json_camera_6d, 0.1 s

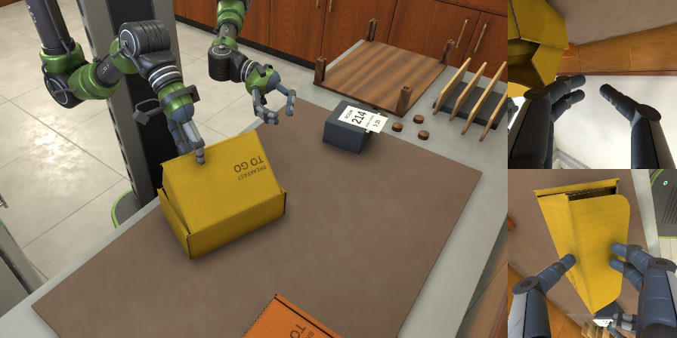R -125 -37 840, 22 80 56, -50 -41 77, 46, tips 0 -32 145, 12 33 146, -12 30 146. L 65 -133 964, 38 78 -50, 92 -37 12, 19, tips 0 19 145, 12 -18 147, -12 -17 146. Base. Camera 733, 0 -73 -68
{"right": {"position": [-0.125, -0.037, 0.840], "rotation": [-0.841, 0.445, -0.308, -0.497, -0.408, 0.766], "gripper": 0.046, "thumb": [0.000, -0.032, 0.145], "index": [0.012, 0.033, 0.146], "middle": [-0.012, 0.030, 0.146]}, "left": {"position": [0.065, -0.133, 0.964], "rotation": [0.090, 0.509, 0.856, 0.922, -0.368, 0.122], "gripper": 0.019, "thumb": [0.000, 0.019, 0.145], "index": [0.012, -0.018, 0.147], "middle": [-0.012, -0.017, 0.146]}, "base": [0.000, 0.000, 0.000]}

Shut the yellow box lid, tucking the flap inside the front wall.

{"right": {"position": [-0.125, -0.031, 0.846], "rotation": [-0.855, 0.371, -0.364, -0.476, -0.278, 0.835], "gripper": 0.028, "thumb": [0.000, -0.029, 0.145], "index": [0.012, 0.027, 0.146], "middle": [-0.012, 0.026, 0.146]}, "left": {"position": [0.065, -0.132, 0.964], "rotation": [0.090, 0.509, 0.856, 0.921, -0.370, 0.123], "gripper": 0.019, "thumb": [0.000, 0.019, 0.145], "index": [0.012, -0.018, 0.147], "middle": [-0.012, -0.017, 0.146]}, "base": [0.000, 0.000, 0.000]}
